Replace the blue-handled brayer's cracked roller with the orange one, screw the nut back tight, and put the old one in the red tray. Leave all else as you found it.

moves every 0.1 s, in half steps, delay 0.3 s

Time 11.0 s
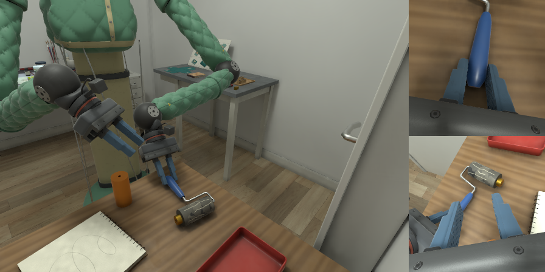C528 R462573366575565488480504402039e321584433 L477614385537575445417499444024e527559519

R543506494556554514500e620496514 L528444499473518508500
R543504494554558516500e612486505 L531446499472514514500
R541502492553560517500e575470467 L535452500471510518500
R541504492551562518500e539454427 L538460503469504525500
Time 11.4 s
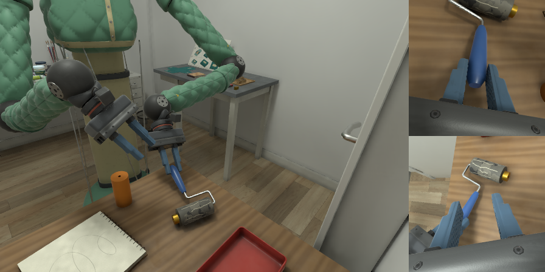C528 R470574364566575492450535421039e344585437 L482603386528565429411490456023e537552530

R537504488547564520500e522446408 L538474506471498534500
R539504489546566518500e533444417 L539482508475494541490
R540502491543566518500e535440420 L538490509479492548500
R541500492540566521500e544438429 L538494512482490551500
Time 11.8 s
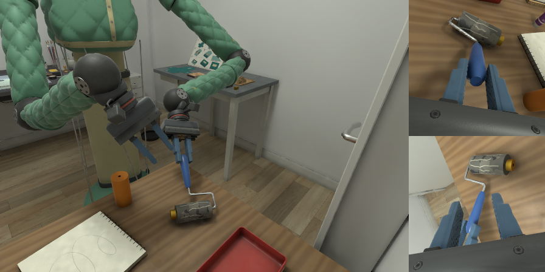C528 R479575362555583496423549460039e353580431 L489595386516554417411472464024e541549540

R540500491538568522500e553438436 L536500513483490553500
R540502494536570522500e554434441 L536504513484492552500
R540502494531570523500e553430442 L533506513486494550500
R540500491529572523500e562426447 L536508513486496550500
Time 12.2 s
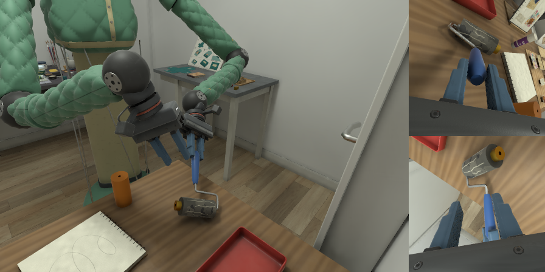C528 R489577360539592501410538523039e362566413 L498593388503542409431435468023e539551556

R540500491526572523500e571434466 L535508512487498549500
R540498491523574525500e581434476 L538508512487500549500
R540500494521574527500e587436486 L536508510489500550500
R540500494518572526500e587432489 L536510510490498552500
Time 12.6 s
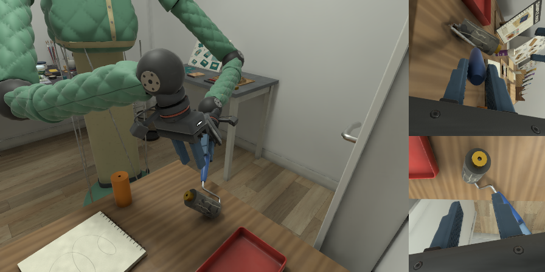C528 R498578358525597505430514570039e372553403 L506595390492532405461412474023e536554564

R534498493513566523500e585440499 L534510507493498549500
R526498493507556520500 L528508504495498542500
R516498497505538514500 L518504502498498531500
R510496499502522509500 L510502502500498518500
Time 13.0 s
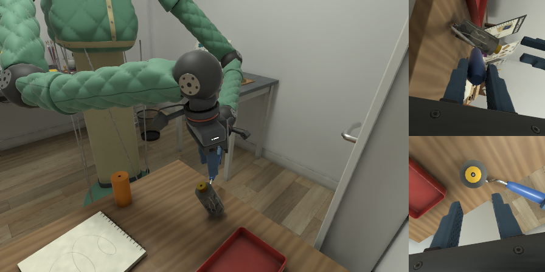C528 R506579357512599510469494595039e384544400 L513597392483520403491402482023e535554567

R501496501501510504500 L504498502501500507500
R499496501 L500498503
hold
hold
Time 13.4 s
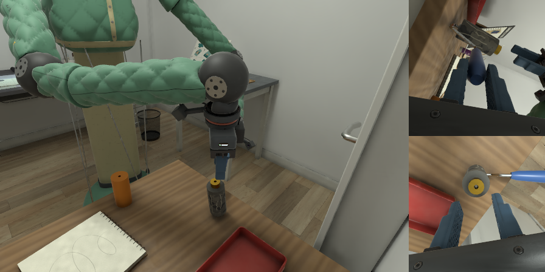C528 R511579355503599512500488599039e394538402 L518599392480512403516403484023e536553566

hold
hold
L496498501
hold
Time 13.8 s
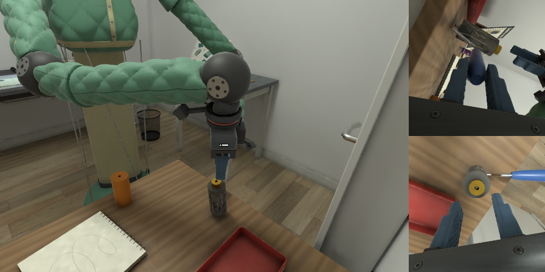C528 R511579355503599512501488599039e394538402 L518599393480512403516402485023e536553567

hold
R493508504497500497497 L496498501
R491522505495502491500
R488538508495502488500
R490544509495502486500
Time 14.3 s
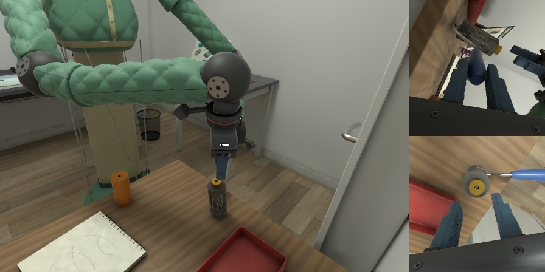C528 R511579355503599512501488599039e393539402 L518599393480512403516402485023e536554567

R493542507 L496498501501500501500
R497530505499500496500
R501512504
hold
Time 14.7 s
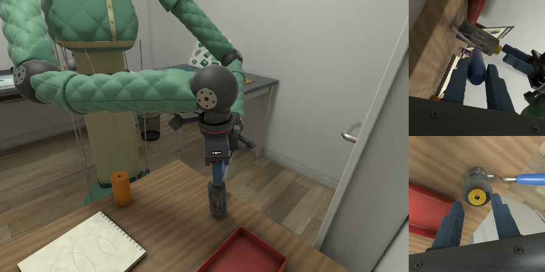C528 R509588357511599508501492600036e387546404 L518599393480512403516402485023e535554567

R499496501
R496496501500500500465
hold
hold
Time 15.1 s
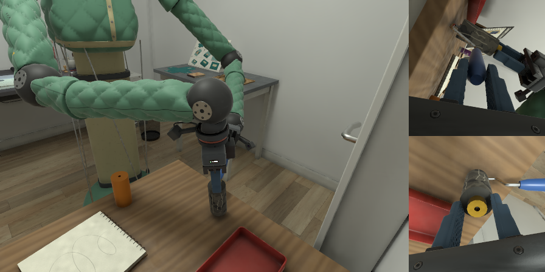C528 R510591357512599508501492600036e387547405 L518599393480512403517403485023e535554567

hold
hold
hold
R497496500493454495500
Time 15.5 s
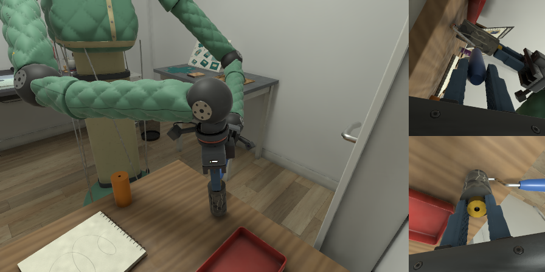C528 R510591357512599508501492600023e387547405 L518599393480512403517403485023e535554567

R497496500489410491500
R497496500486386491500e503466470
R497496500486386491500 L497496500
R496496501485384492500
R496496501486388491500
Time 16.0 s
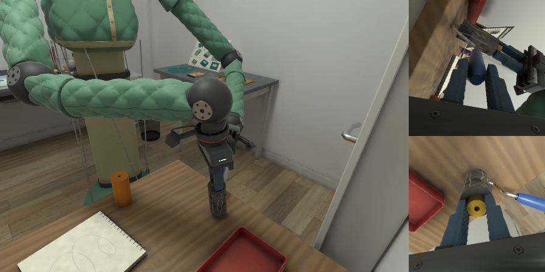C528 R510591357512599508452499588022e385544401 L518599393480512403516403485023e536554567

R496496501486388491500e508470482
R499496501486386491500
R497496503486386491500
R496496501485384489500
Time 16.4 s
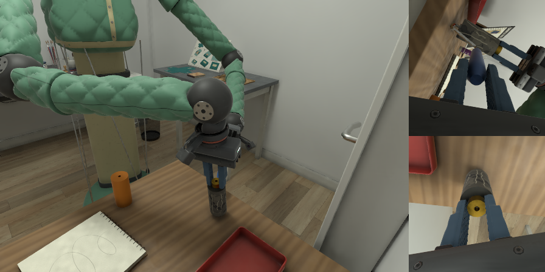C528 R510591357512599508406509534022e383539396 L518599393480512403516403484023e536553566

R496496501485384489500
R497496500486388491500e516474491
R497496500486386491500
R497496503486386491500
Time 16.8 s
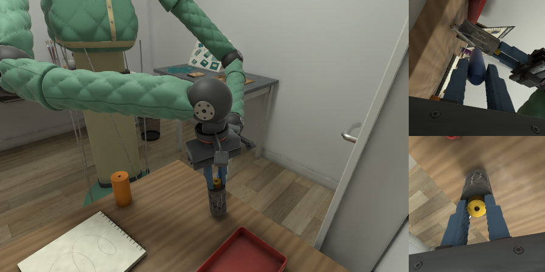C528 R510591357512599508418515444022e381532390 L518599393480512403516403484023e536553567

R496496501486388491500
R496496501486386491500
R497496500486386491500e519480497
R499496501486386491500
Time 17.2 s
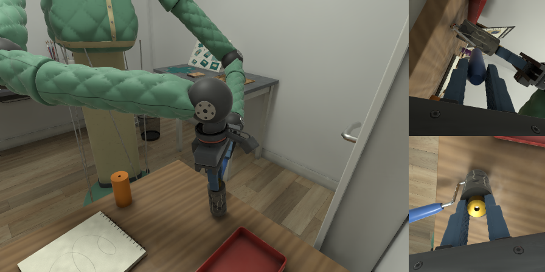C528 R510591357512599508486509401022e380527386 L518599393480512403516403484023e536553567

R497496503486388491500
R496496501486388491500
R497496500486384491500
R497496500486386491500
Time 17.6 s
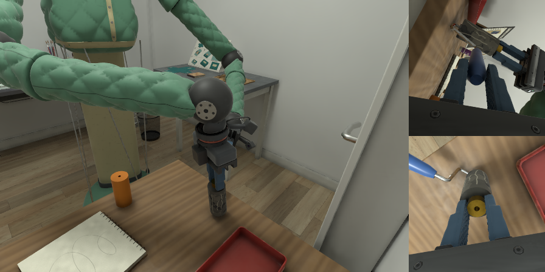C528 R510591357512599508563498422022e380523383 L518599393480512403516403484023e536554567

R496496501486384491500e521486503
R496496501486388491500
R496496501486386491500
R499496501488392492512
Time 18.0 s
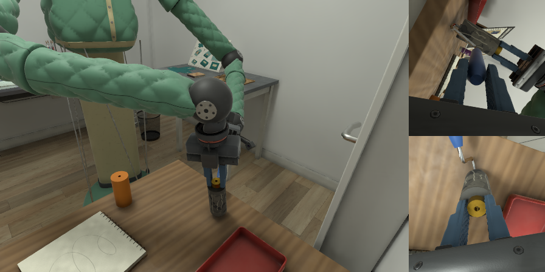C528 R510591357512599508599488494022e380518381 L518599392480512403516403484023e536553567

R499496501490432495500
R499496501496472498500
R496496501
hold
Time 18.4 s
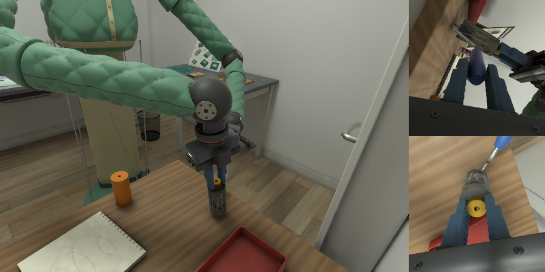C528 R510591357512599508580485558022e380516380 L518599392480512403517403484023e536553567

hold
hold
hold
R497494503
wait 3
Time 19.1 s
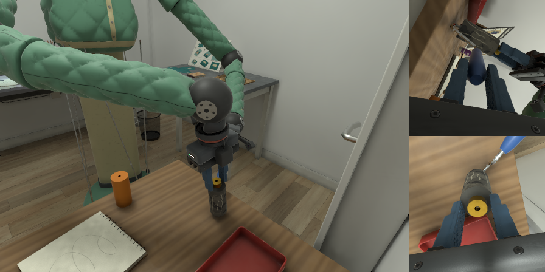C528 R509591357512599508578486562034e380515379 L518599392480512403516403484023e536554567

R496498501505546503500
R496498501511592506500e519522518
R497498503515612508500
R497496503515614508500
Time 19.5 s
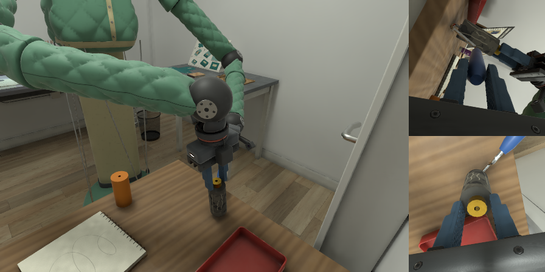C528 R509591357512599508578486562034e380515379 L518599392480512403516403484023e536554567

R497494500514614509500
R499496501514614509500
R499496501514614509500e523524522
R496496501514616509500
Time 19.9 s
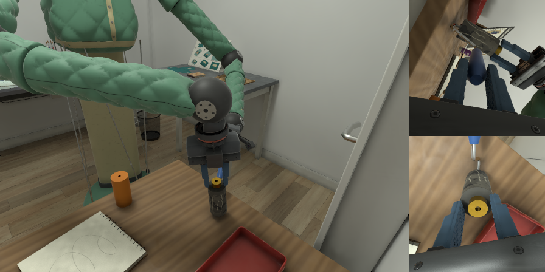C528 R509591357512599508599488494034e379518381 L518599392480512403516403484023e536553567

R496498501514614509500
R496498501512612508500
R497496500514614509500
R499496501514612509500e521522527
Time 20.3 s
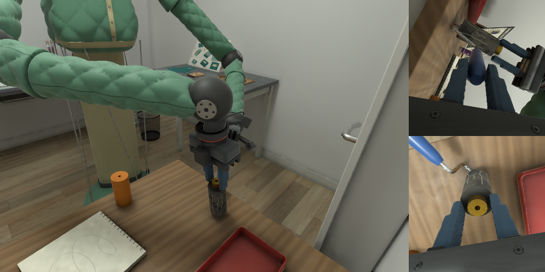C528 R509591357512599508562499422034e380523383 L518599393480512403516403484023e536554567

R497498503514614509500
R497498503514614509500
R499496501512616508500
R499496501514614509500
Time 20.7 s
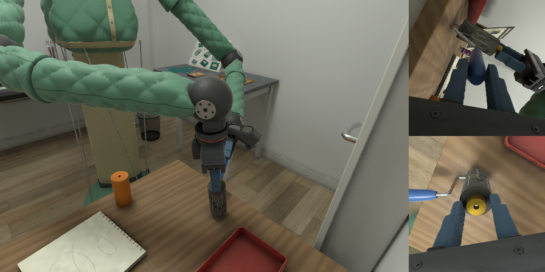C528 R509591357512599508476511404034e380529387 L518599392480512403516403484023e536553567

R497496503514616509500e525524528
R496496501514614509500
R497498503514614509500
R499496501514616509500
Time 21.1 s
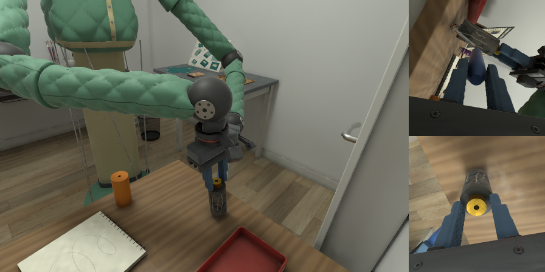C528 R510590357512599508412514454034e381533391 L518599393480512403516403484023e536554567

R497498503514612509500e529522533
R497496500514614509500
R496498501514614509500
R499496501512612508500
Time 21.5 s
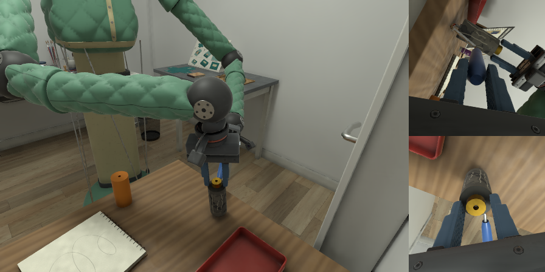C528 R509591357512599508403510524034e382538394 L518599393480512403516403484023e536554567

R497498503514614509500e533518537
R497496500514606509500
R497498503508566506500
R497498500501528501500
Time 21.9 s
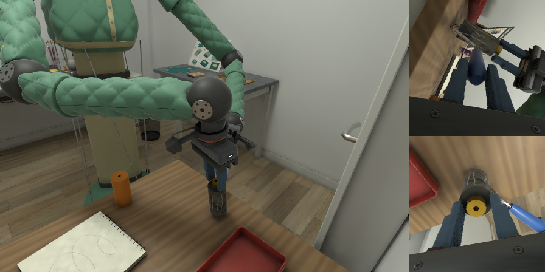C528 R509591357512599508452499588034e384543400 L518599393480512403516403484023e536554567

R499496501
R496496501500500500466
R496496501
hold
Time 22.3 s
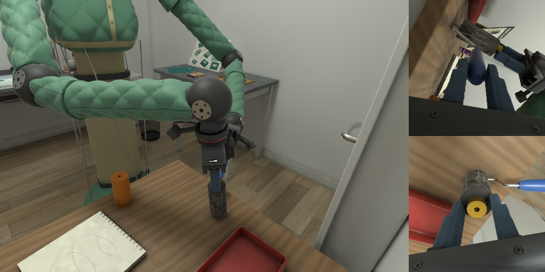C528 R509591357512599508501492600034e387547405 L518599393480512403517403484023e536554567

hold
hold
hold
R499496501493454495500
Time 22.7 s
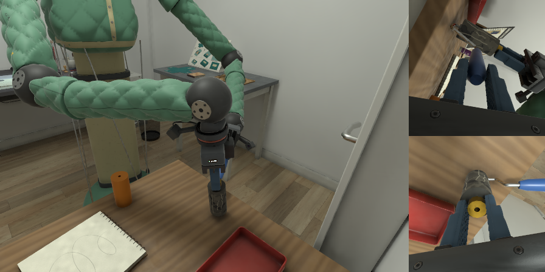C528 R509591357512599508502492600022e387547404 L518599393480512403517403484023e536554567

R499496501488408492500
R496496501486386491500
R497496503486388491500e506468476
R497496503486388491500
R497496503486386491500
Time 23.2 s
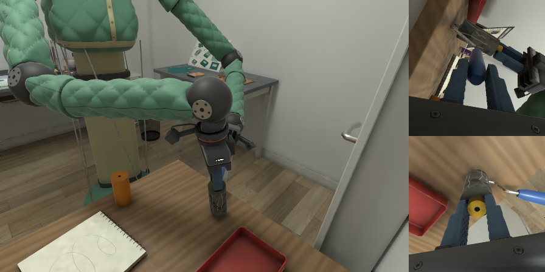C528 R509591357512599507470497595022e385545401 L518599393480512403516403485023e536554567

R497496503486384491500
R497496503486388491500
R497496503486386491500e514470485
R497496503485384492500
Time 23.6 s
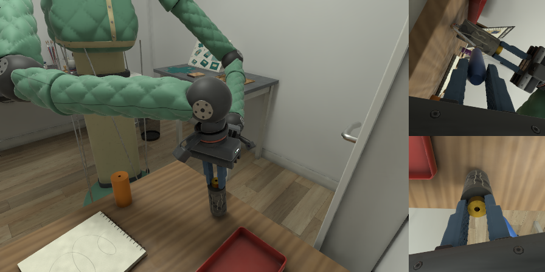C528 R509591357513599507406509534022e382537394 L518599393480512403516403484023e536553567

R497496503485386492500
R497496503486386491500
R496496501486386491500e516476491
R496496501486384491500
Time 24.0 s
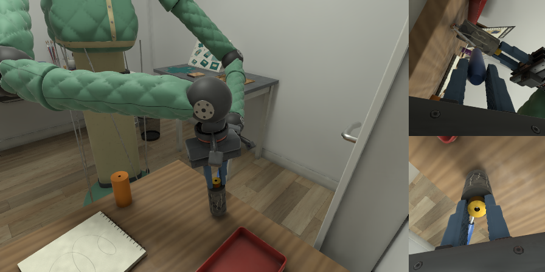C528 R510591357512599507413514453022e380532389 L518599393480512403516403484023e536553567

R496496501486388491500
R496496501485388492500
R496496501485386492500
R497496500488386492500e524480500
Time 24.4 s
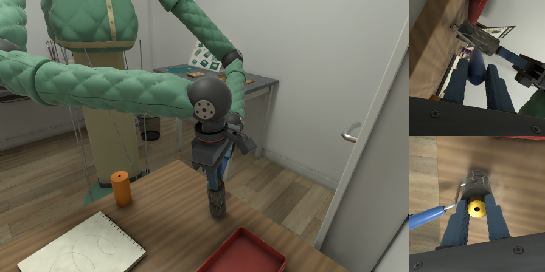C528 R509591357513599508476511403022e379527386 L518599393480512403516403484023e536553567

R497496500486386491500
R497496500486386491500
R497496500486386491500
R497496500485386492500
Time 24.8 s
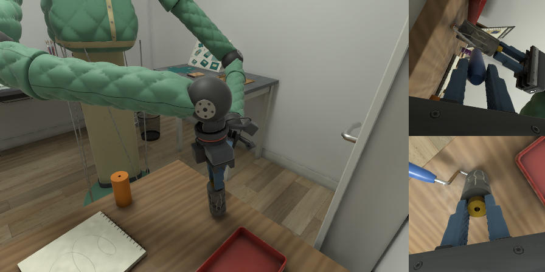C528 R509591357512599508555500417022e379523383 L518599392480513403517403484023e536553567

R497496500485388492500
R497496500486386491500e520488504
R497496500486386491500
R497494500486392491512
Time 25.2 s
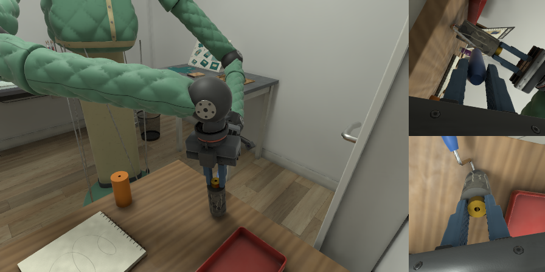C528 R509591357512599508598489484022e380517381 L518599392480512403517403484023e536554567

R497494500492432494500
hold
hold
hold
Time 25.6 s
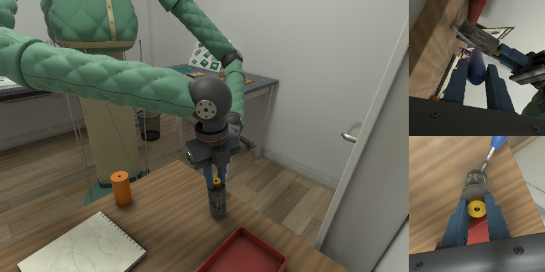C528 R509591357512599508581486558025e379515379 L518599392480512403517403484023e536554567

hold
R497498503505546503500
R497498503510590508500
R499498501514614509500
R499494501514616509500e522524521
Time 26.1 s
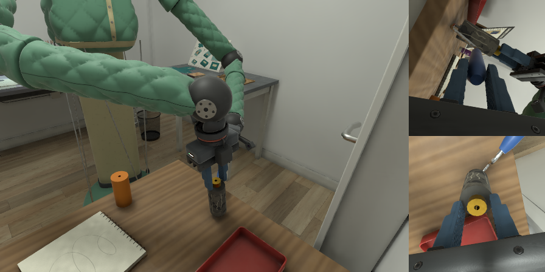C528 R509590357512599508579485559034e379515379 L518599392480512403516403484023e536554567

R496496501514614509500
R497496503514614509500
R497496500512614508500
R497496500512616508500
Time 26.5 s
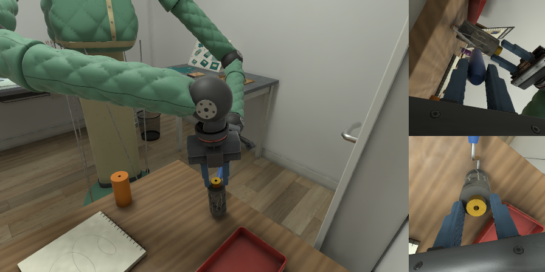C528 R509590357512599508598490483034e379519381 L518599392480512403516403484023e536554567

R496498501515614508500
R497498503515616508500e521526524
R497498503514614509500
R499496501514612509500
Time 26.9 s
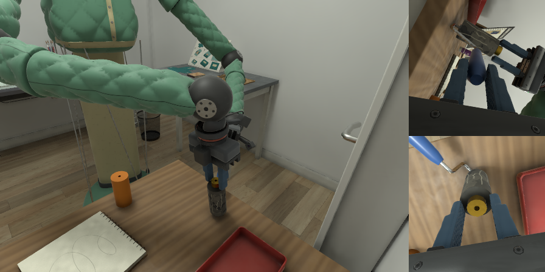C528 R509590357512599507555500416034e379523383 L518599393480512403516403484023e536554567

R497496500514614509500
R496496501514614509500e523524525
R497496503514616509500
R498498504514614509500
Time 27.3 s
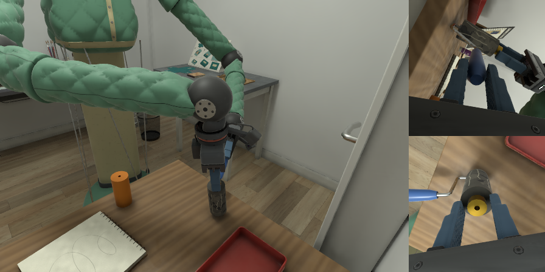C528 R509590357512599508476511404034e380527386 L518599393480512403516403484023e536554567

R499496501514614509500
R497498500514614509500e525522528
R496498501514614509500
R497496503514614509500
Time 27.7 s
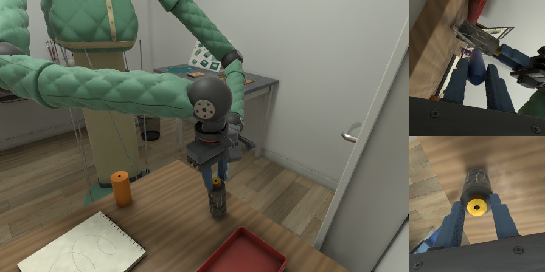C528 R510590357512599508413515454034e381533390 L518599393480512403516403484023e536554567

R497496503514614509500
R499496501514614509500e531520534
R497498500514614509500
R497498503514614509500
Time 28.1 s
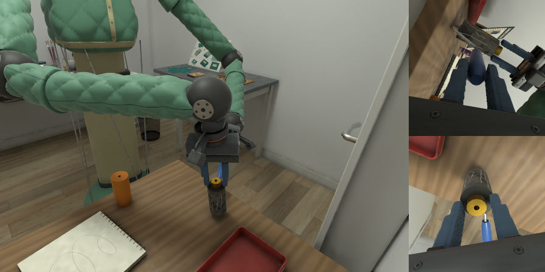C528 R509590357512599508406509534034e382539395 L518599393480512403516403484023e536554567

R497498503514612509500
R496498501514606509500
R499496501508568506500
R499496501
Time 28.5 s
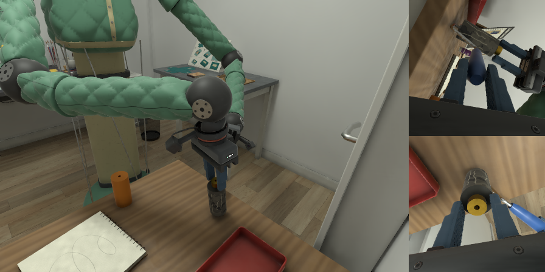C528 R509590357512599508461497592034e385544401 L518599393480512403516403484023e536554567

hold
R494498500500500500466
hold
R497496500
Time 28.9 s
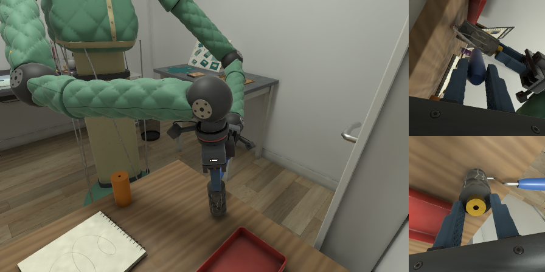C528 R510590357512599508501492600034e386546403 L518599393480512403516403484023e536554567

hold
hold
hold
R499496501493456495500e512484495
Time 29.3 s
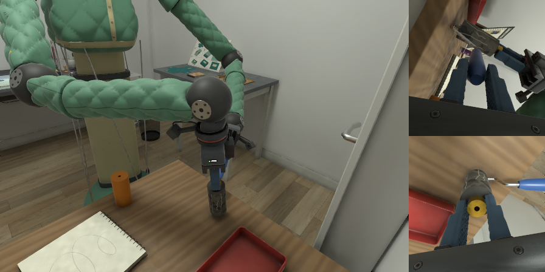C528 R509591357512599508501492600023e386546403 L518599392480512403517403484023e536554567

R499494501488412492500
R497494503486392491500
R496494501486392491500
R497494503486392491500
R499494501486390491500e510470481
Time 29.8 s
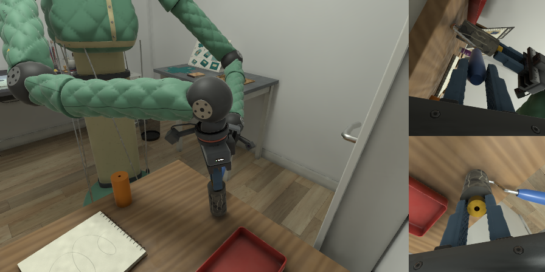C528 R509590357512599508462497592023e384543399 L518599393480512403517403485023e536554567

R499494501486390491500
R497494503486390491500
R496494501486390491500
R496494501486390491500
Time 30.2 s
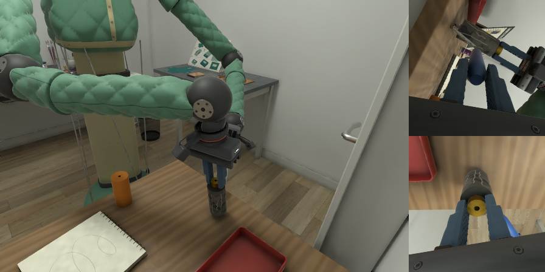C528 R510590357512599507408508538022e382538394 L518599393480512403517403484023e536554567

R497496500486390491500e515472489
R497494500488392492500
R497494500488392492500
R496494501486390491500
